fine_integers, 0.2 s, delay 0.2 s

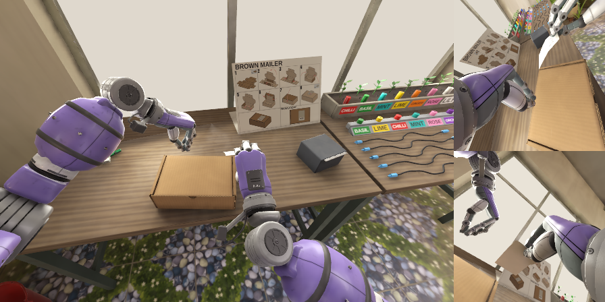R 489 -39 195, 90 6 -43, 42 9 90, 0, tips 15 40 123, 21 51 125, 4 51 125, -12 48 121. L 561 120 154, 0 0 -100, -51 86 0, 0, tips 14 -38 124, 21 -48 125, 4 -49 125, -12 -51 122. Base. Head -1 45. Camera 162 -1 531, 71 -1 -71, -1 -100 0
48868,-3880,19549,14276,16204,9718,0,1527,4023,12339,2122,5089,12526,381,5068,12458,-1184,4813,12071,56096,12000,15356,8315,-30288,-7,0,1401,-3841,12388,2126,-4790,12477,391,-4892,12479,-1231,-5093,12181,0,0,0,-103,7833

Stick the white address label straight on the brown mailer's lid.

48879,-3897,19542,14279,16204,9718,0,1635,5172,11920,2038,4193,12178,433,4529,12179,-1178,4742,12036,56104,11980,15349,8315,-30287,-9,0,1403,-4133,12286,2125,-4924,12467,391,-4932,12478,-1231,-5164,12180,-536,4963,-155,-97,7834
